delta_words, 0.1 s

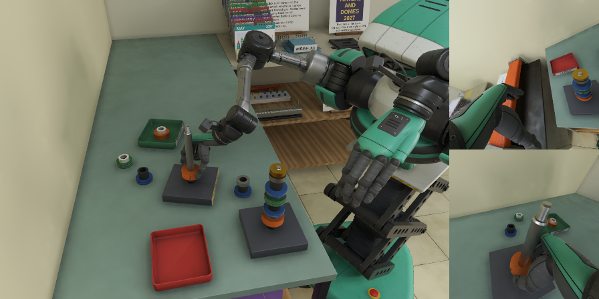R -98 622 749, -30 91 -28, -68 0 73, 30, tips 15 15 124, 15 76 125, 6 44 65, -10 41 57, -21 41 52. L 248 410 465, 0 100 0, 80 0 60, 96, tips 15 12 123, 21 -106 124, 4 -106 125, -13 -107 122, -28 -104 102. Base. Camera 691, 0 59 80, 100 1 0

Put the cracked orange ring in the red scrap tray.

R right 1 up 9 close 15t501521496i502480495m500500498r500500500l500500499 L right 0 B500500500
